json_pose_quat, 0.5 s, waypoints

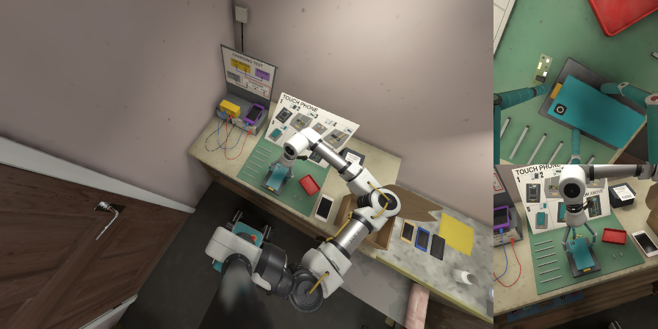R 502 -15 851, -3 0 -100, -100 6 3, 91, tips 0 -52 200, 45 26 200, -45 26 200. Camera 134 20 1755, 32 16 -93, 45 -89 0
{"arm": {"position": [0.502, -0.015, 0.851], "rotation": [0.009, 0.684, -0.729, -0.011], "gripper": 0.091, "thumb": [0.000, -0.052, 0.200], "index": [0.045, 0.026, 0.200], "middle": [-0.045, 0.026, 0.200]}}

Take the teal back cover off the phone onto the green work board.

{"arm": {"position": [0.502, -0.014, 0.845]}}
